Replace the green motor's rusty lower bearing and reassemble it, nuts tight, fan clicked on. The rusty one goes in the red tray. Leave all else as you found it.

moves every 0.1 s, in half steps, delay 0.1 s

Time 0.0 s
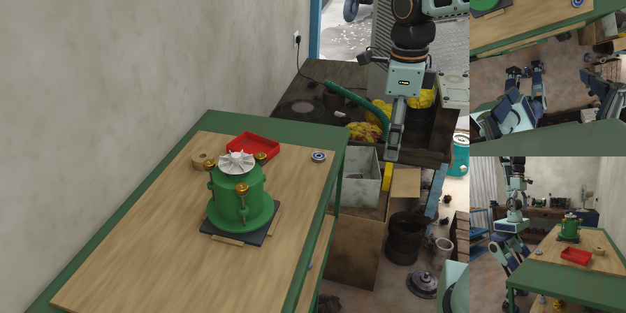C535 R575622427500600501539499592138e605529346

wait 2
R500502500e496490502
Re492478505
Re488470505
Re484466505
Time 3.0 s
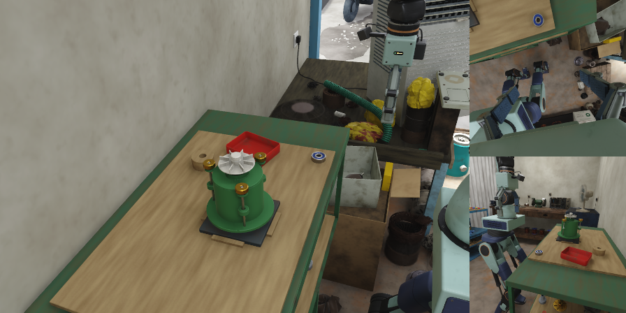C535 R586621465500600501539499592138e609514388

B504469500
B503472500
B503476500
B503479500
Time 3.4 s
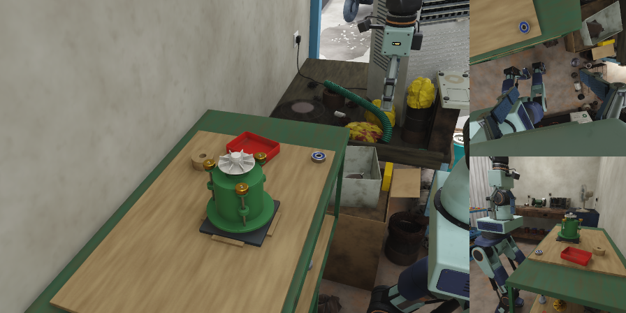C535 R589621478500600501539499592138e612514401

B502484500
B502488500
B501493500
hold
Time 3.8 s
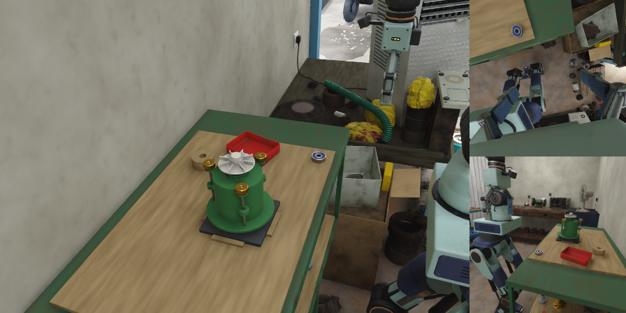C535 R590622483500600501539499592138e613514406

hold
R485496491500500500460
R469494480498500500460
R443492466500500500460
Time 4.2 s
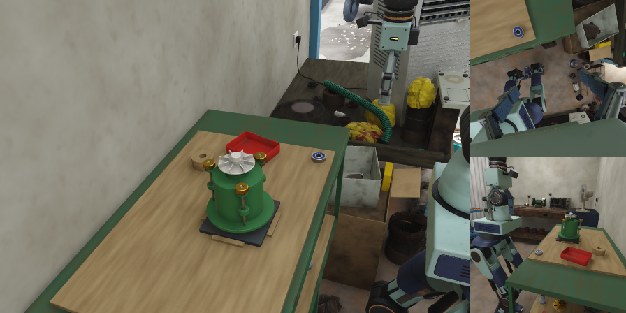C535 R587621481500600500539500592127e614514405

R423488453500500500460
R410484444500500500460
R406484442500500500460
R408486444498500500460
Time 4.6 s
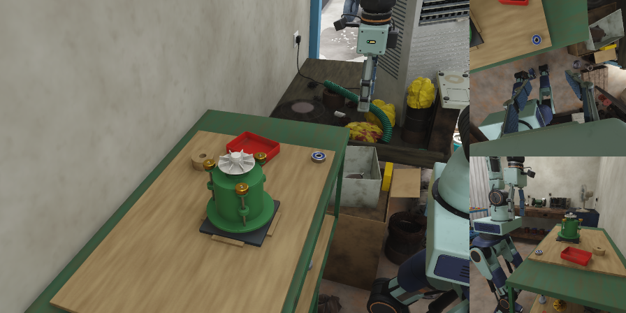C535 R568618470501600501539499592070e617514404

R408486444498500500474
R406486444
R404484443
R406484442
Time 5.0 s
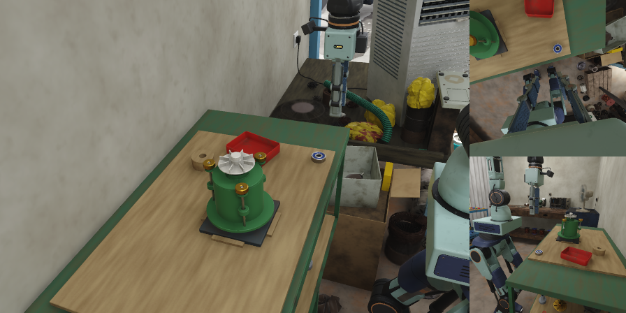C535 R545614456501600501539499592044e611514404

R408486444
R408486444
R406484444
R406484444500498502500
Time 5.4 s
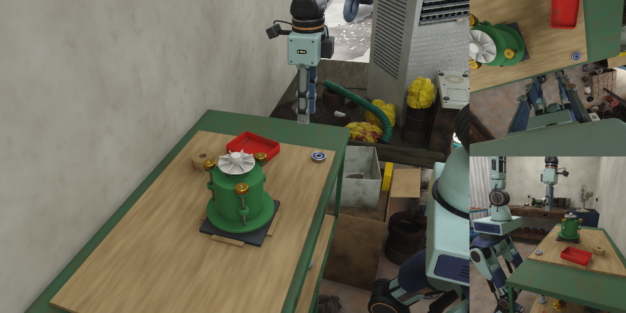C535 R527611446501600500539499592044e600515405

R408486444
R408486444
R408486446
R410486446
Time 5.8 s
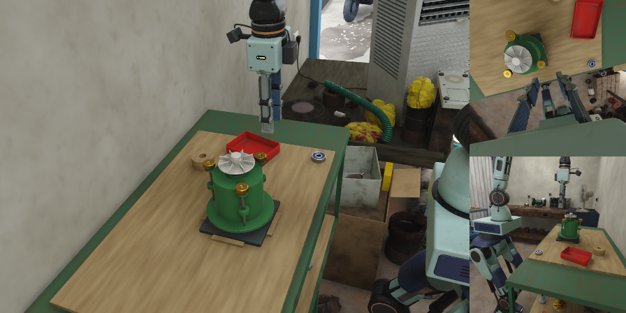C535 R506608434501600501538499592044e586517403

R418490452
R443500466
R467510480
R487510493
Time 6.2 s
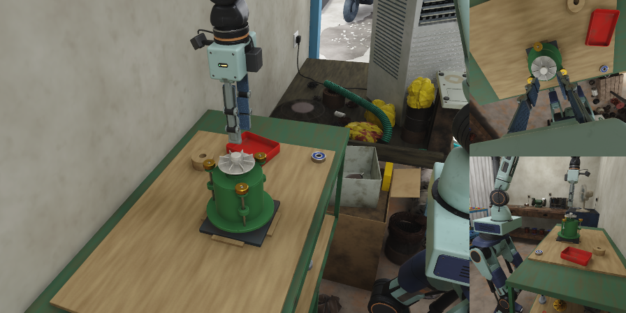C535 R493608426501600501538499592044e576520402

hold
hold
R500498502
hold
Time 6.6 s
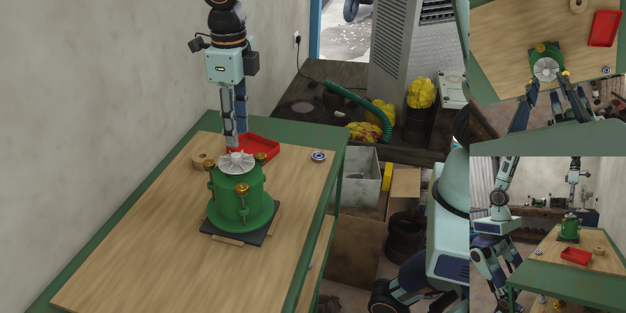C535 R493608426500600500538500592044e576520402

hold
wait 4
R500500502
hold
hold
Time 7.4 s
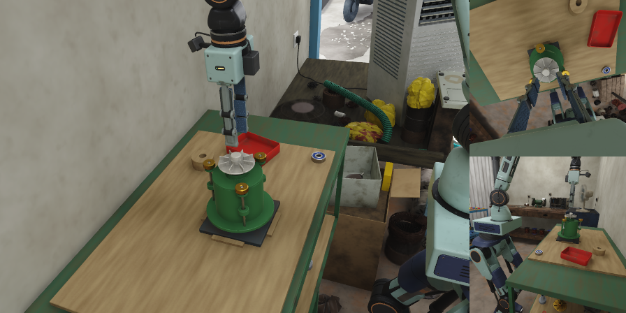C535 R493608426500600500538500592044e576520402

hold
R496502498
R490506497
R492516497
R496526498
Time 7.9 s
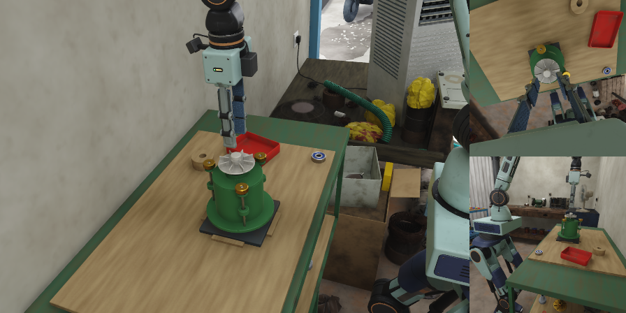C535 R491610426500600500538500592044e575521402

R500536500e489504493
R500540500
R500536498
R500530500
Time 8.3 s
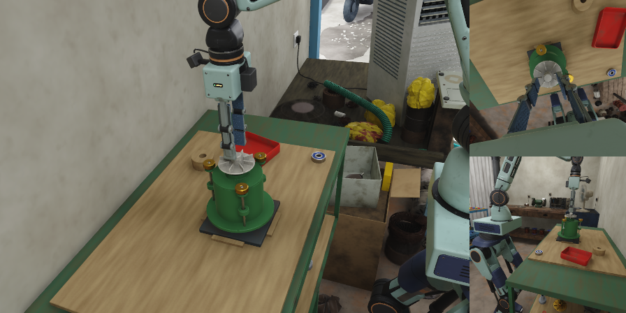C535 R491618426500600500538500592044e572522401

R500518500
R500510500
hold
hold
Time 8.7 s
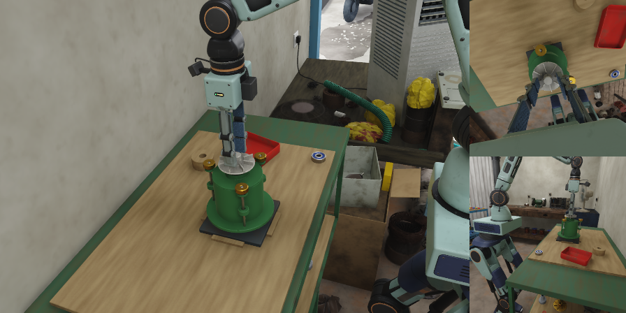C535 R491621426500600500538500592044e572522401

R500500500500500500465
hold
hold
hold
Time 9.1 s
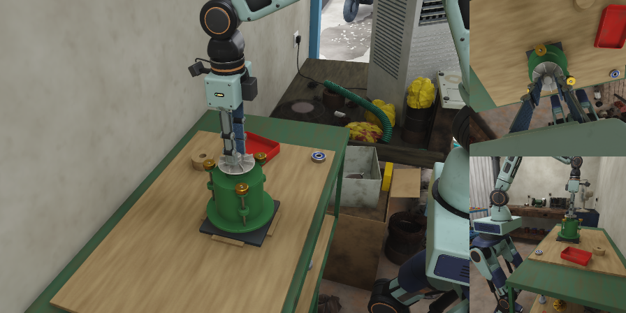C535 R491621426500600500538500592021e572522401

hold
hold
hold
hold
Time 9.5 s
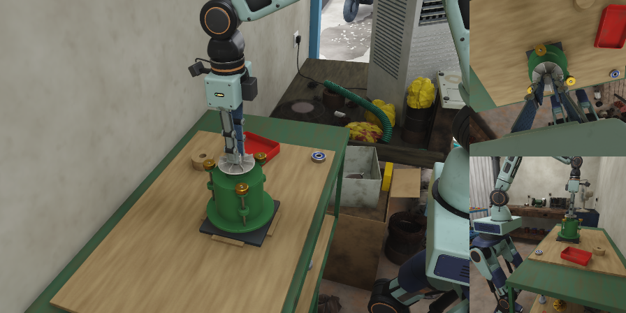C535 R491621426500600500538500592020e572522401

R500490500
R500480500
R500472500
R500470504
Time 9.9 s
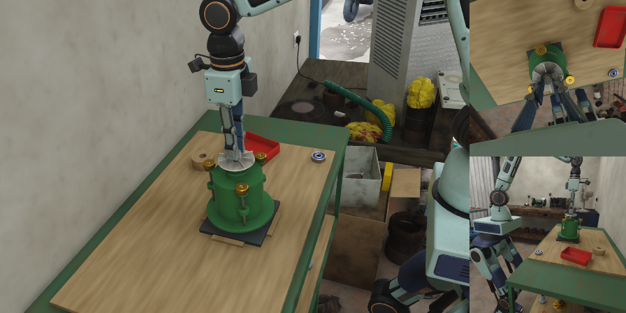C535 R491616426500600500538500592020e573522401

R501466520
R503470540
R503492568
R505512594
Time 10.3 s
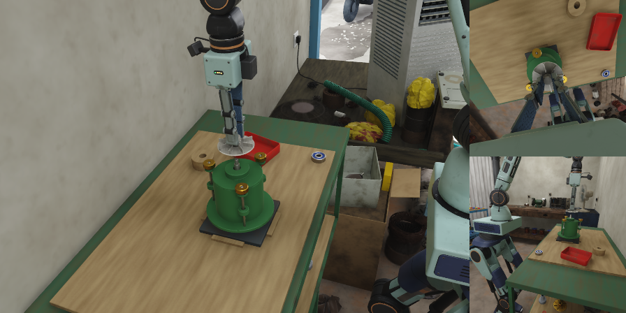C535 R492612437500600500538500592020e572522403

R505524606
R507530604
R504550588
R503572566
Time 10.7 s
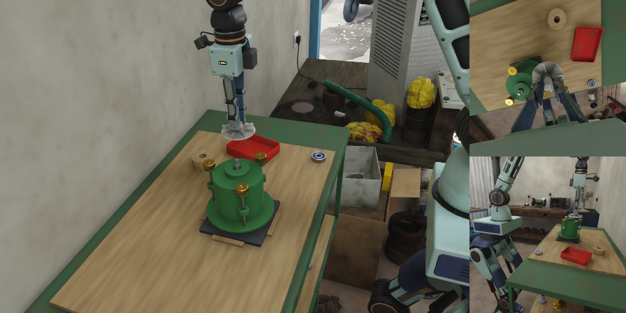C535 R494621458500600500538500592020e566526411

R501592540
R502606524
R499608516500500502500
R501606516
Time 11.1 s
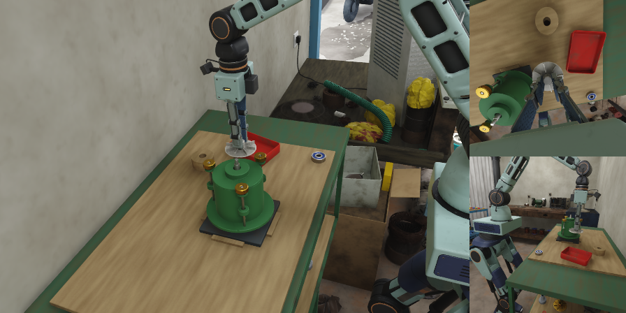C535 R494644463500600500538500592020e557532416

R501592512
R501574508
R500552504e476520504
R500538502
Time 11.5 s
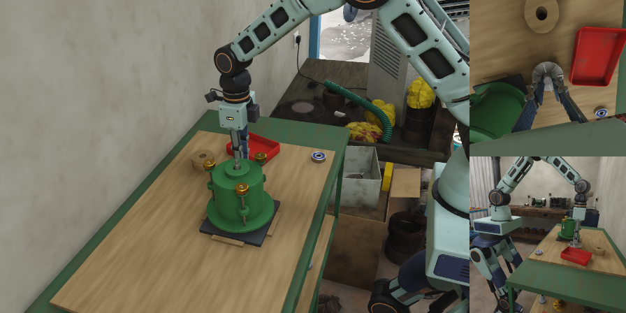C535 R494658465500600500538500592020e551538419

R500520500
R500508500
hold
hold
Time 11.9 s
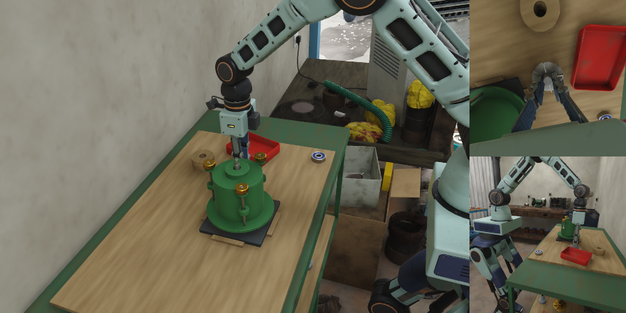C535 R494661465500600500538500592020e549539419

R500500500500500500523
R500498500
hold
R500496500500504500500
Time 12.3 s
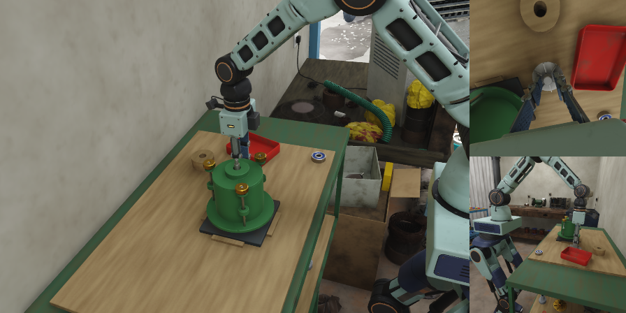C535 R494661465500600500539500592044e550539419

R500488500500522500500
R500474498500546500500
R502450496500576500500
R502430494500598500500
